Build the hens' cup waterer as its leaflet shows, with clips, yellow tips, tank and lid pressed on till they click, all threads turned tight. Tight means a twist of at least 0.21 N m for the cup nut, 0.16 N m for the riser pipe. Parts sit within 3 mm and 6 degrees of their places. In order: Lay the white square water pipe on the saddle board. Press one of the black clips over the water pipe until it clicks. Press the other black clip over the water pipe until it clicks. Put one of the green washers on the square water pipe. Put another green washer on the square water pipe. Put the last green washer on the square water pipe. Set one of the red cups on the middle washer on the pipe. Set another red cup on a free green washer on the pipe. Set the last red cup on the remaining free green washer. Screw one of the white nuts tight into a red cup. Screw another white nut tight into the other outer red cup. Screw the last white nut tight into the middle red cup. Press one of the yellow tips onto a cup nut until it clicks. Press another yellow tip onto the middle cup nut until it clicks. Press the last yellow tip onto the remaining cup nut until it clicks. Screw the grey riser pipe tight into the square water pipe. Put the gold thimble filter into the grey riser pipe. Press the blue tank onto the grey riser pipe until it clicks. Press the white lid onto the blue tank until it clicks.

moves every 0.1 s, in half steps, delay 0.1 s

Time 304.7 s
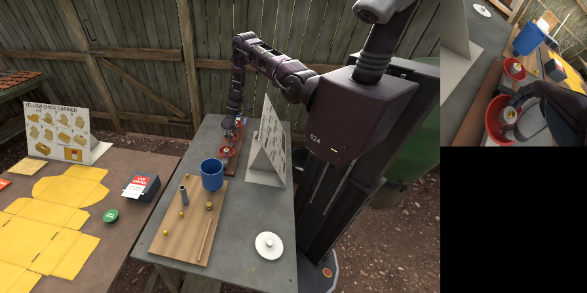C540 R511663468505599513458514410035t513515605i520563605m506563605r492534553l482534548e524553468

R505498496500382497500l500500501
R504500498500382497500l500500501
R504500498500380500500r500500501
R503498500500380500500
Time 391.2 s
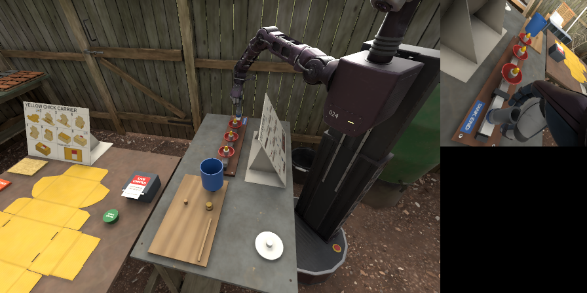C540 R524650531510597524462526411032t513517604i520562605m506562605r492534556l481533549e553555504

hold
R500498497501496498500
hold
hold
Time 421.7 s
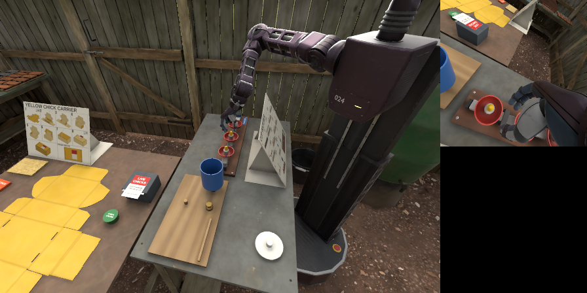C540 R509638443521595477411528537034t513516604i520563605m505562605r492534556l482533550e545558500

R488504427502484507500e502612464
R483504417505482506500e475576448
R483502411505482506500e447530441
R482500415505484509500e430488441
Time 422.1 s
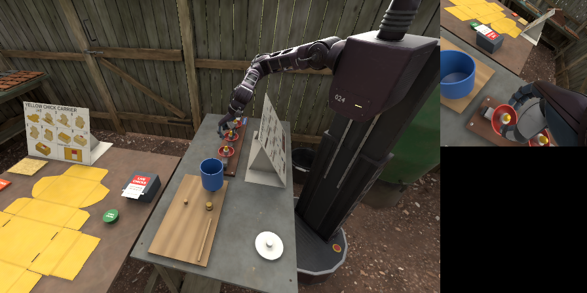C540 R507638429519596481406524526034t513516604i520563605m505562605r492534556l482533550e547583494

R482498425507486508500e427466441
R484496429508488506500e430462436
R484496432508488506500e437462431
R479494419511488509500e433456416
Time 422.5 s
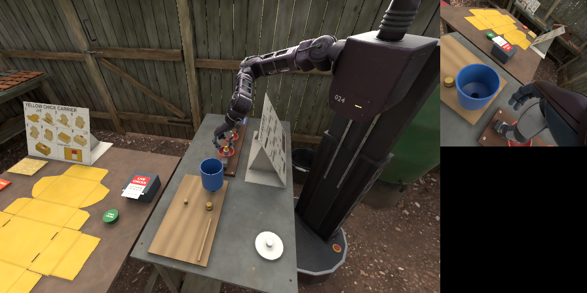C540 R503638413516598488403518517034t513516604i520563605m505562605r492534556l482533550e533580480

R471490400514484511500e431452386
R463488384517482511500e439454367
R457492376517482511500e451450351
R458512381517482511500e472468352
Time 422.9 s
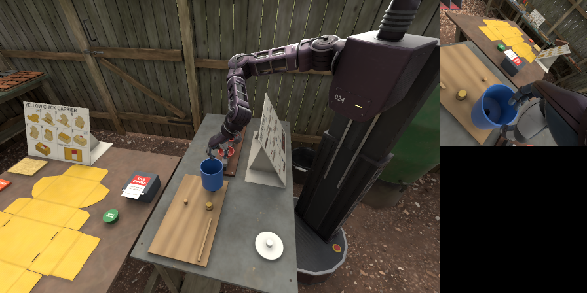C540 R497637394510599499401510508034t513516604i520563605m505562605r492534556l482533550e519571458

R463548398514482511500e494506370
R473586421513482510500e513544391
R483614449510484507500e527572420
R492620471505486506500e532576439
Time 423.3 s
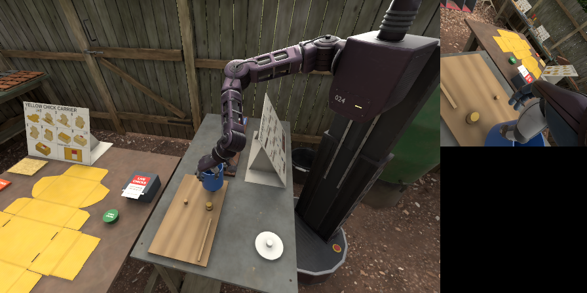C540 R488646373503599511400503496034t513516604i520563605m505562605r492534556l482533550e517570430

R500608487502488504500
R504586495502490504500
R506562499500494503500
R506540502
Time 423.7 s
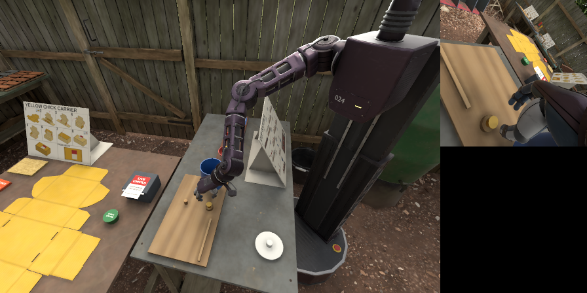C540 R486667369499599514401501488034t512516604i520563605m505562605r492534556l482533550e523584420

hold
R504506501
hold
hold
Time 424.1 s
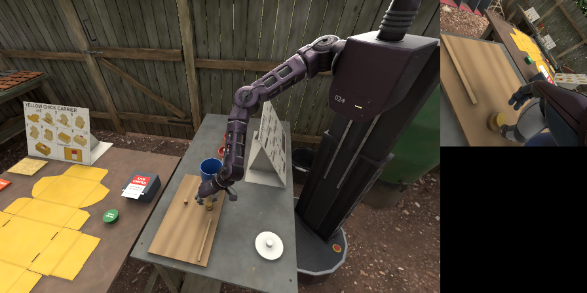C540 R487672369498599514401500487034t512516604i520563605m505562605r492534556l482533550e526587418

hold
hold
R503498502
R505498504
hold
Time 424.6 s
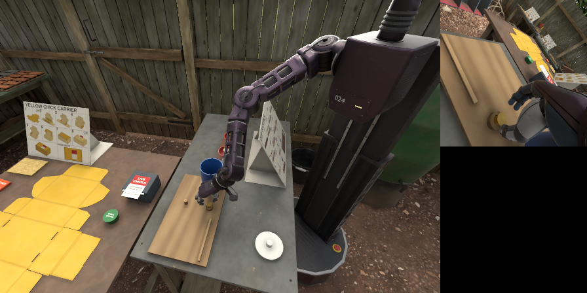C540 R487672369498599514401500487034t512516604i520563605m505562605r492534556l482533550e526588419

hold
hold
R503514500
R504528498
R506528499
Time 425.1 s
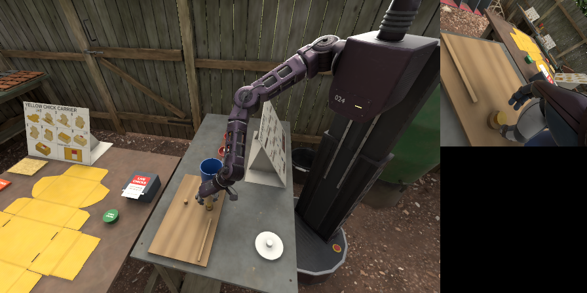C540 R487673369498599514401500487034t512516604i520563605m505562605r492534556l482533550e526588419

R503518500
R503508500
hold
hold
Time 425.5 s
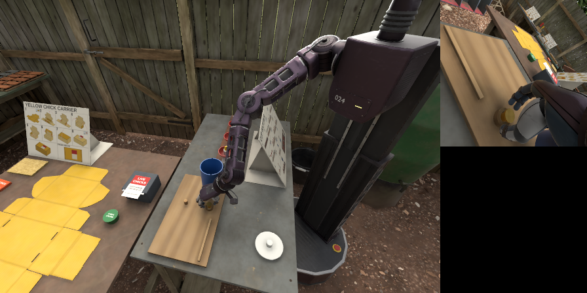C540 R487678369498599514401500487034t512516604i520563605m505562605r492534556l482533550e528591417

hold
Rt500511500i500489500m500488500
hold
Rt500511501i499489501m500490500
Rt500498500i499495500m500499499
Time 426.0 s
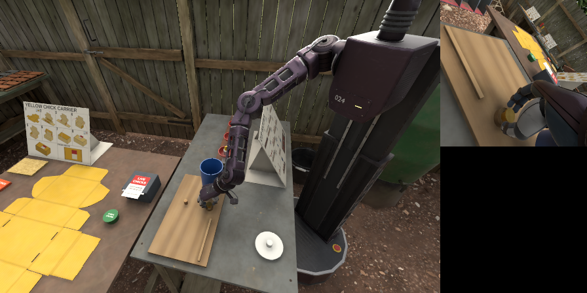C540 R487678369498599514401500487019t513523604i521555605m505554606r492534556l482533550e528591417

Rt500503499i499500500m500498499l500500499
Rt501508497i499499498m500496498r500500498l501500498
Rt501510497
Rt501507498m500497499r500500497l501500498
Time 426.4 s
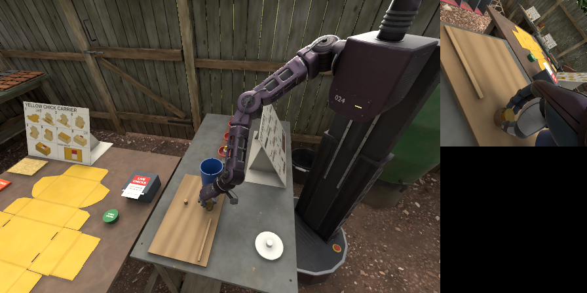C540 R487678369498599514401500487018t512523604i520554606m505553605r492534555l482533550e528591417

Rt500507499i500496500m500495499l501500498
Rr500500498
Ri500495499r500500498l500500498
Rt500508498r500500498l500500498
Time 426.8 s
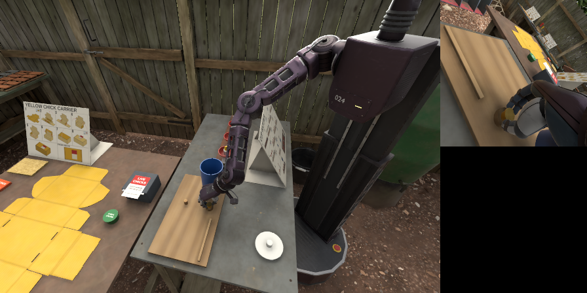C540 R487678369498599514401500487017t513523604i520554606m505553606r492534552l483533547e528591417

Rr500500498
R503486500500498500500t500509497i499497499r500500498l500501498
R503464500r500501498e481470515
R502432501500494500500m500495498e466448527
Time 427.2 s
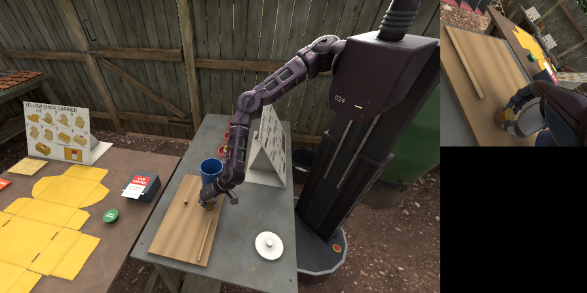C540 R487677369498599514401500486017t512523604i520553605m505552606r492534550l482533545e528591417

R502404504500486500500t501509498i499496499r500501499l500501499e457430545
R503382510500480500500t501510498i499495499r499501499e456420560
R505370516500474500500e461412571
R506370528500472500500r500501499l500501499e470414578
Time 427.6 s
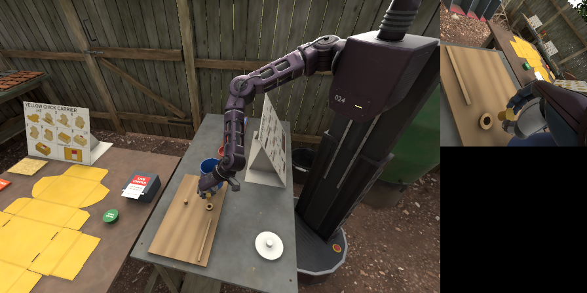C540 R487659370497599513402500478016t513524604i520553605m505552606r492535548l482534544e520578426

R510374543500472500500i500497499m500494498r500501499e480416591
R514390567500472500500e493422608
R520416591500474500500
R523446614500476500500
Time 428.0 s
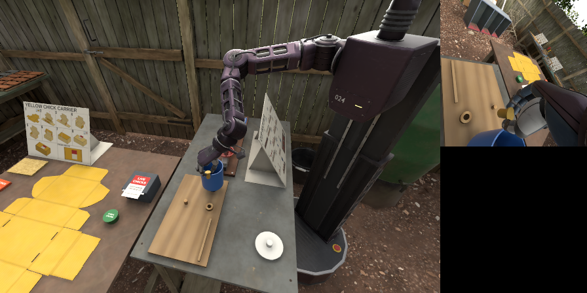C540 R489634379493599512409499459015t513524604i520552605m505552606r492536547l482535543e515561444

R525478625500478500500
R527498632500480500500
R529506633500486500500
R529504633500490500500
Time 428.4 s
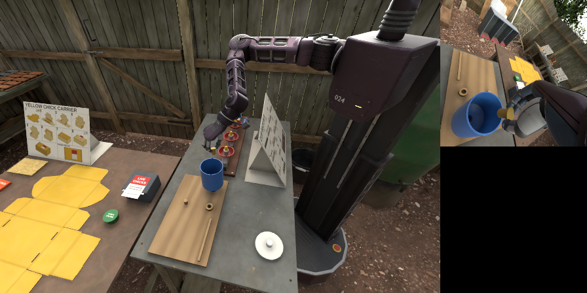C540 R493628403491599510416498445015t513524604i520552605m506552606r492536547l482535543e523556473

R530504629
R530504629
R530504629500502500500
R530504629500506500500
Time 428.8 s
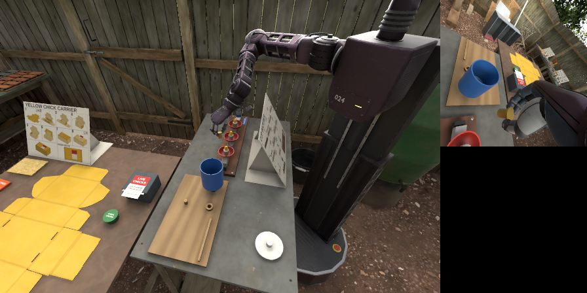C540 R499629431490599509419497442015t513524604i520552605m506552606r492536547l482535543e543557498

R531504630501508498500e621498563
R531504627502508497500e613492549
R532504626502508497500
R531502627504510498500
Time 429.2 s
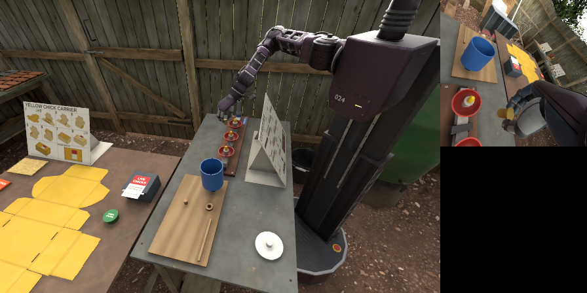C540 R505630458491599510416498445015t513524604i520552605m506552606r492536547l482535543e567556511

R532500626503508500500
R533502624504506498500t499509497m499494497
R534502617504506498500
R530502612503506500500
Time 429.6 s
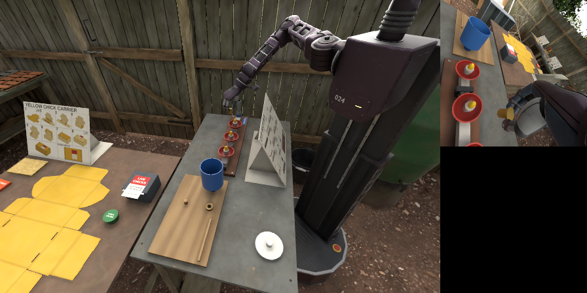C540 R512630484493599512414500450015t513524604i520552605m505552606r492536547l482535543e581546514

R528500608503504500500
R530500609
R535504612501502498500e449472478
R538506615501502498500
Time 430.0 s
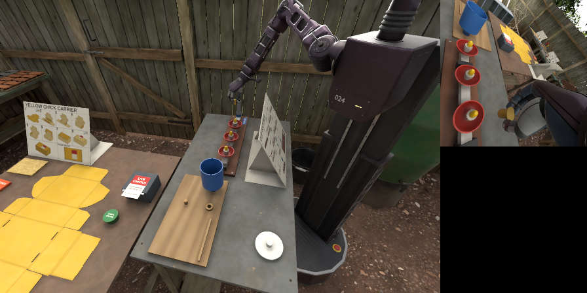C540 R518630508493599514412501452015t512525604i520552605m505552605r492536547l482535543e573529509

R536512604
R529520580501502498500
R516526548
R505528519
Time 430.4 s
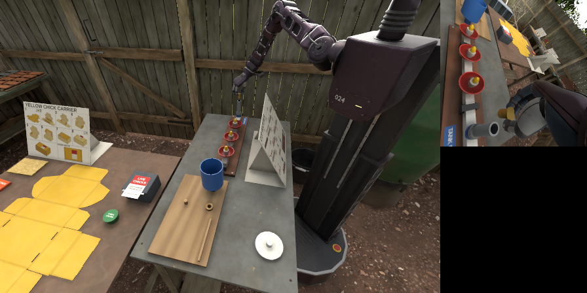C540 R524633529494599514412501453015t512525604i520552605m505552605r492536547l482535543e567532509

R500518503
hold
hold
hold
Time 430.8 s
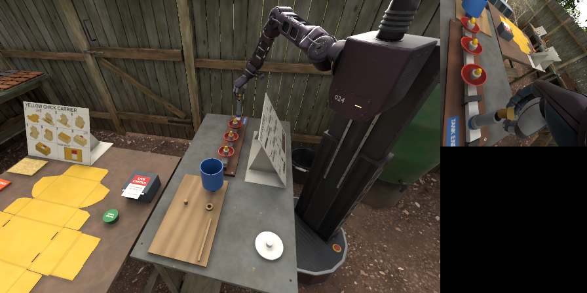C540 R525637532495599514411502454015t512525604i520552605m505552605r492536547l482535543e566537509

hold
R500500497
R500500497503500502500
R501502496509500505500
R499502494516500505500
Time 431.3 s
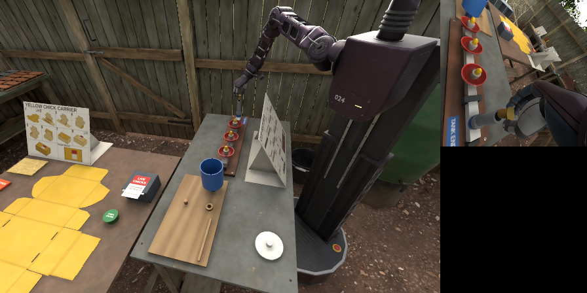C540 R525637532494599515411502454015t512525604i520552605m505552605r492536547l482535543e566537509

R499502494525500507500
R499504494527500508500
R501504496522500507500
R502504494516500505500
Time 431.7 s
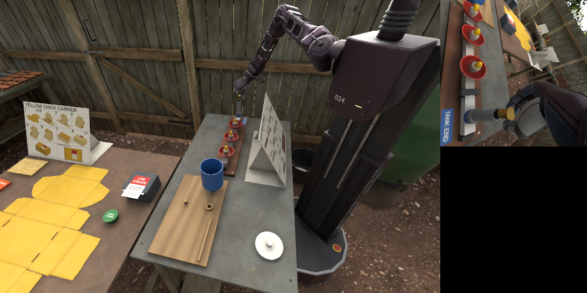C540 R525638532489595529411504454015t512525604i520552605m505552605r492536547l482535543e574536511

R502502494510500503500
R499500494506500502500
R499500494
hold
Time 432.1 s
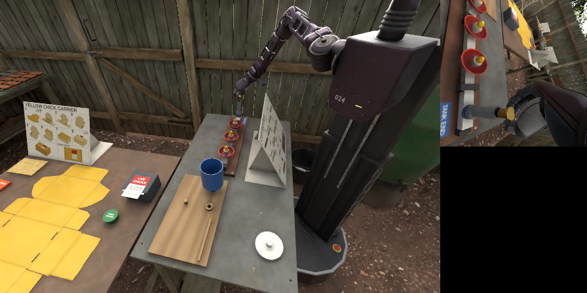C540 R525638532487592537411506455015t512525604i520552605m505552605r492536547l482535543e582539514

Rt501508498i499496499
hold
hold
hold
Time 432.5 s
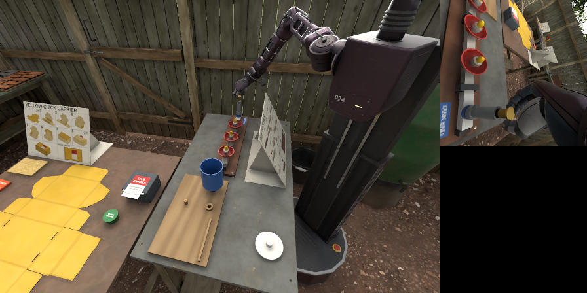C540 R525639532487592537411506455015t512525604i520552605m505552605r492536547l482535543e582539514

hold
R498498493
hold
hold
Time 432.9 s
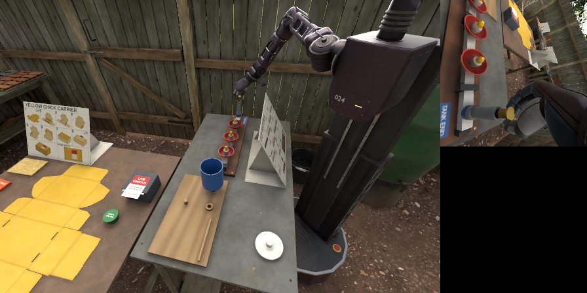C540 R525638532487592537411506455015t512525604i520552605m505552605r492536547l482535543e583539514

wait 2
R500500497
R500502497
R500506497
R501508496
R501510496
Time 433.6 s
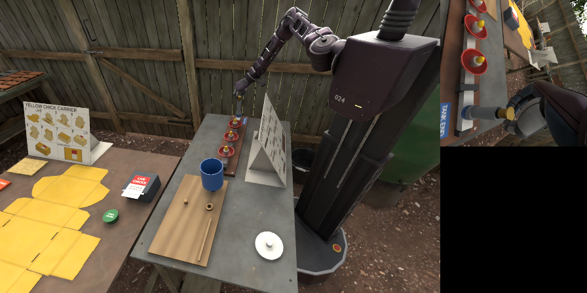C540 R525639532487592537411506455015t512525604i520552605m505552605r492536547l482535543e582540514

R501510496
R498510496
R498510496
R500512497
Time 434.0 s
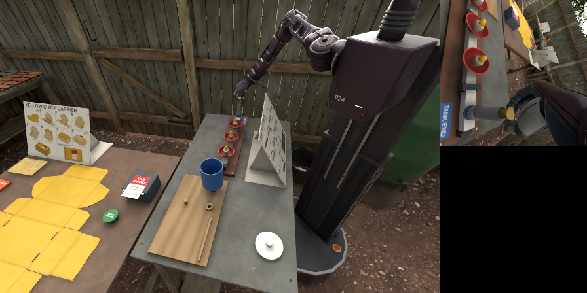C540 R525641532487592537411505455015t512525604i520552605m505552605r492536547l482535543e582542514

R501512496
R499510494
R500498497
R500498497t500510498i500498499m500496499
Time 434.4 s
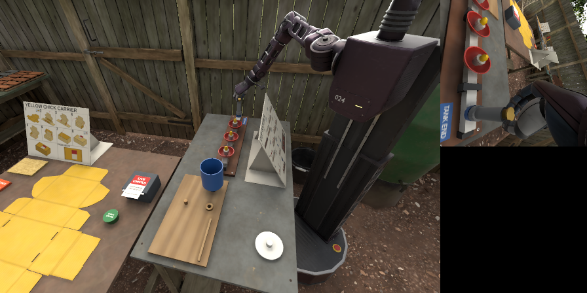C540 R525643532486592537411505455015t512524604i520551605m505551605r492536547l482535543e582544514

hold
hold
hold
hold
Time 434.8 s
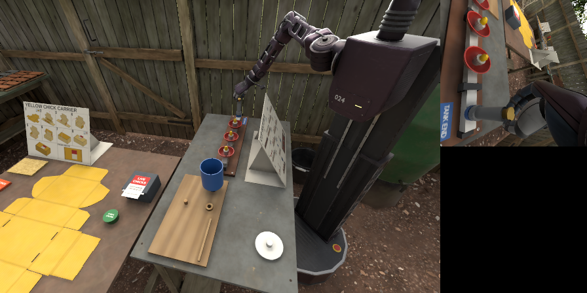C540 R525643532487592537411505455015t512525604i520552605m504552606r492536547l482535543e582543514

R501498496t501506498m500496498
Rt500502500i500499500m500499500
Rt500499500i500501500m500501500
Rt500497500i500503500m500503500
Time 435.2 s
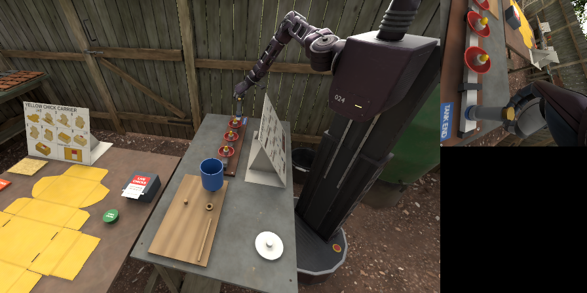C540 R525643532487592537411506455015t512524604i520552605m504552606r492536547l482535543e582543514

Rt500495500i500505500m500505500
Rt501491500i500510500m500511499r500500501l500499503
Rt501494500i500508500m501508499r500498505
Rt501497500i500504500r500499504l501498505
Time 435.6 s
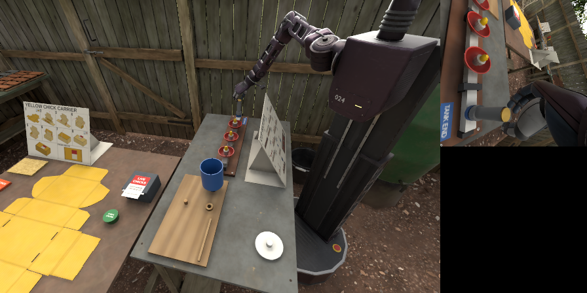C540 R525643532487592537411505455026t512519604i520558605m504558606r492536547l482535543e582543514

Rl500500503
R500494497r500500502l500500502
R500482497l500500501
R499474494r500500502l500500501
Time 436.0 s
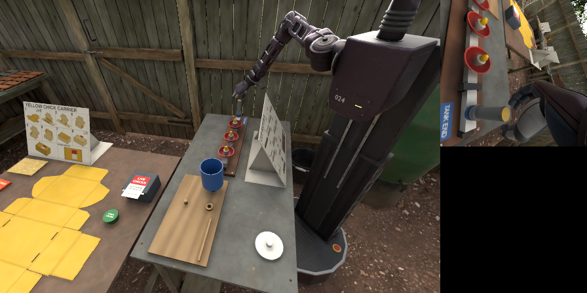C540 R525643532487592537411506455034t512516604i520562605m505563605r492535552l482534548e582543514

R499472494r500500502l500500501
R499478494
R500488497
Rr500500501
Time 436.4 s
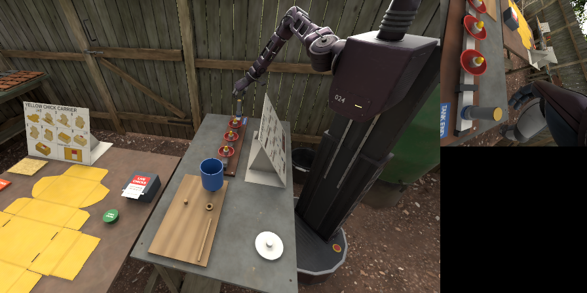C540 R525637532487592537411506455034t513516604i520562605m505563605r492534554l482534549e583539514

hold
hold
Ri500501500r500499501l501499501
Rt500495501i500508501m500503501
Rt500479500i500524498m500516500r500500511l501498506
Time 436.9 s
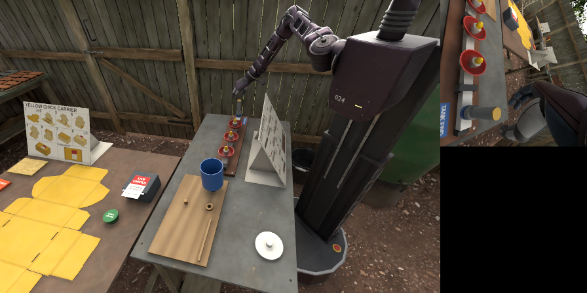C540 R525637532487592537411506455034t513516604i520563605m505563605r492534555l482533549e583538514

Rt499465494i498538490m499529496r498520535l499505524
Rt499463487i497536486m498540487r495555539l495533537
Rt499472485i498525486m498530488r496570522l492567519
Ri499512492r500558498l492564498
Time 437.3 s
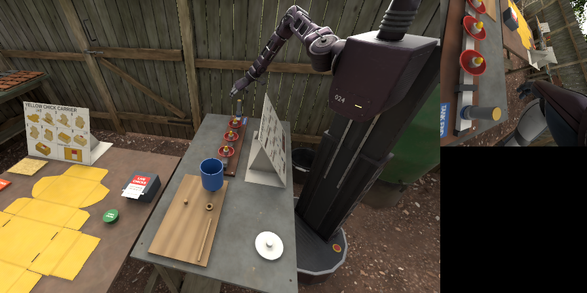C540 R525637532487592537411505455081t512479598i518603595m504598598r488566597l479549584e583538514

Rt501494494m500508495l497539485
Rm500504497r502512493l500512490
R498498493t501502502i500495504m500496503r501498502l502501499
R490494477500494500500t500504504m500495504
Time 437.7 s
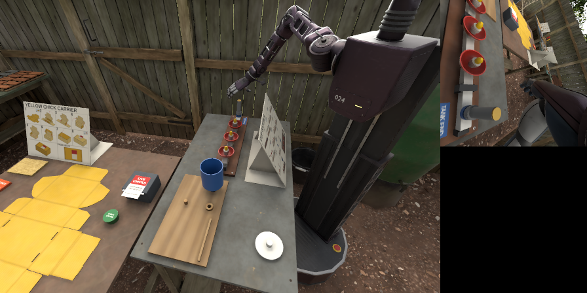C540 R525637532487592537411506455081t512469590i518610590m504610591r489610589l475602574e583538514

R477492457498488499500t500504504i500495504m500495504
R461494429497482498500t500502501i500499500m500501500
R445498404494476498500t500503502i500498501m500499500
R436502390492470497500t500501500i500501500m500499500
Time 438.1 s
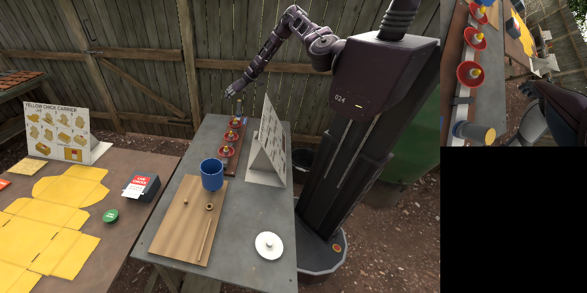C540 R519636522484593534416505446081t512473593i518605594m504606595r490605592l476601575e581538513

R433504383492466494500t500501500i500498501m500498501
R436504380492468494500t500499500i500499501m500500501
R437504378489474494500t500501501m500501500
R442502379489482494500t500505503i500498501m500499500
